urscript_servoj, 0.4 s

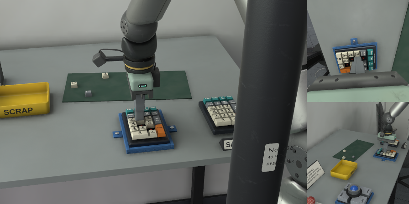R joints -20 38 2 106 -1 36 -67, 513 183 48, 0 1 -100, 100 -2 0, 0. Torso joints 515. Camera -424 318 647, 84 -15 -51, -18 -98 0
servoj([-0.3419, 0.6676, 0.0301, 1.8478, -0.0165, 0.6208, -1.1670])
rq_move(255)
set_torso([0.515])

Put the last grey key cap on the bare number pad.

servoj([-0.4533, 0.7416, -0.1028, 1.6536, 0.1142, 0.7486, -0.8203])
rq_move(183)
